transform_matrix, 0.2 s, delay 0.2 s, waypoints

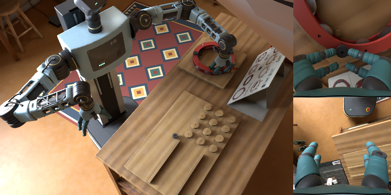R 355 -240 214, 0 0 -100, 0 100 0, 112, tips 19 -66 131, 19 66 131, -19 66 131, -19 -66 131. L 437 496 52, -1 -1 -100, 23 97 -1, 21, tips 19 18 109, 19 -19 109, -19 -15 107, -19 16 108. Base. Camera 1030 -386 1248, -49 31 -81, 62 78 -7
right matrix: -1.000 0.000 -0.001 0.355 0.000 1.000 -0.002 -0.240 0.001 -0.002 -1.000 0.214; gripper: 0.112; thumb: 0.019 -0.066 0.131; index: 0.019 0.066 0.131; middle: -0.019 0.066 0.131; ring: -0.019 -0.066 0.131
left matrix: -0.972 0.234 -0.010 0.437 0.234 0.972 -0.013 0.496 0.007 -0.015 -1.000 0.052; gripper: 0.021; thumb: 0.019 0.018 0.109; index: 0.019 -0.019 0.109; middle: -0.019 -0.015 0.107; ring: -0.019 0.016 0.108
base: 0.000 0.000 0.000

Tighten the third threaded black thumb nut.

right matrix: -1.000 -0.001 -0.001 0.356 -0.001 1.000 0.001 -0.241 0.001 0.001 -1.000 0.214
left matrix: -0.178 0.984 -0.013 0.423 0.984 0.178 0.003 0.482 0.006 -0.012 -1.000 0.052; gripper: 0.007; thumb: 0.019 0.015 0.107; index: 0.019 -0.016 0.108; middle: -0.019 -0.015 0.108; ring: -0.019 0.016 0.107
